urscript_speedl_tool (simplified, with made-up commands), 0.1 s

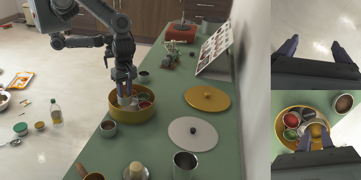R -45 542 773, 0 100 -1, -84 0 -55, 30. L -167 816 1533, 12 99 -11, -99 11 -6, 94. Base. Camera 1352, 0 56 83, 100 0 0

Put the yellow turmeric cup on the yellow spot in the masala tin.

right: speedl(in_tool([-0.223, -0.052, -0.003, -0.02, -0.02, -0.23]), a=5)
right: rq_move(165)
left: speedl(in_tool([0.000, 0.000, 0.000, 0.00, 0.00, 0.00]), a=5)
left: rq_move(0)
set_base([0.000, 0.000, 0.00])
